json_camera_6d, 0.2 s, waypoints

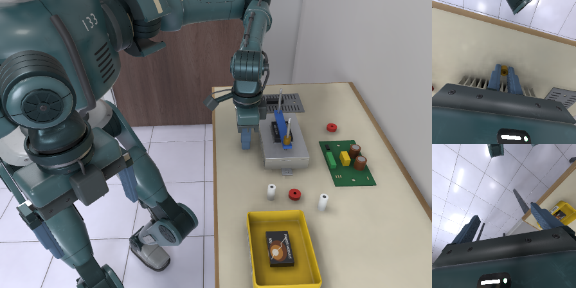R -167 103 463, 3 75 66, 67 -51 54, 110. L 74 -7 836, 3 75 66, -2 -66 75, 15. Base. Camera 1325, -3 -75 -66
{"right": {"position": [-0.167, 0.103, 0.463], "rotation": [-0.741, -0.427, 0.518, 0.670, -0.508, 0.541], "gripper": 0.110}, "left": {"position": [0.074, -0.007, 0.836], "rotation": [-0.999, 0.037, 0.010, -0.017, -0.660, 0.751], "gripper": 0.015}, "base": [0.000, 0.000, 0.000]}

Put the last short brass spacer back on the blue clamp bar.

{"right": {"position": [-0.167, 0.103, 0.463], "rotation": [-0.741, -0.427, 0.518, 0.670, -0.508, 0.541], "gripper": 0.110}, "left": {"position": [0.074, -0.011, 0.832], "rotation": [-0.999, 0.037, 0.010, -0.017, -0.660, 0.751], "gripper": 0.009}, "base": [0.000, 0.000, 0.000]}
